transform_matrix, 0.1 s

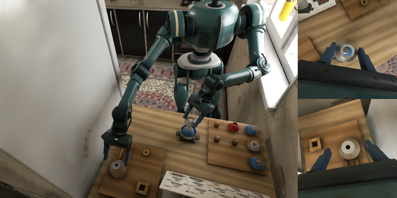R 660 -558 100, 58 -22 -79, -35 -94 0, 88. L 516 -202 142, 29 -44 -85, -85 -52 -2, 57. Base. Camera 987 -394 820, -68 0 -73, 6 100 -6
right matrix: 0.736 -0.353 0.578 0.660 -0.276 -0.936 -0.220 -0.558 0.618 0.003 -0.786 0.100; gripper: 0.088
left matrix: 0.432 -0.855 0.288 0.516 -0.730 -0.519 -0.444 -0.202 0.529 -0.018 -0.849 0.142; gripper: 0.057
base: 0.000 0.000 0.000

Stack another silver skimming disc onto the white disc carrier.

left matrix: 0.433 -0.854 0.288 0.516 -0.730 -0.520 -0.443 -0.202 0.529 -0.018 -0.849 0.124; gripper: 0.051
